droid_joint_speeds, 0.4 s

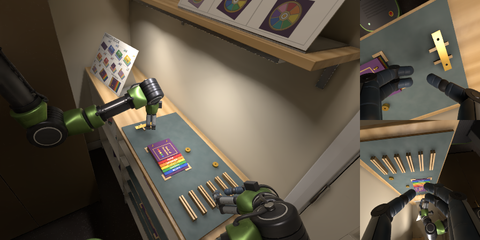R joints 15 10 104 -136 80 3, 560 -181 1053, -3 66 -75, -100 -5 0, 15, tips 0 -16 145, 12 16 147, -12 16 147. L joints -1 7 101 -37 -87 -121, 538 286 955, 1 3 -100, 45 89 3, 22, tips 0 20 129, 12 -19 130, -12 -19 130. Torso joints 735. Camera 263 -350 1527, 44 66 -61, 87 -48 11

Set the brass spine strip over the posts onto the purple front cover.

[0.00, 0.00, 0.00, 0.00, 0.00, 0.00, 0.88, 0.000, 0.000, 0.000, 0.000, 0.000, 0.000, 0.000, 0.000, 0.000, 0.16, 0.13, -0.22, -0.15, -0.27, 0.47, 0.88, 0.000, -0.009, -0.005, 0.000, 0.004, -0.001, 0.000, 0.006, -0.001, 0.000]
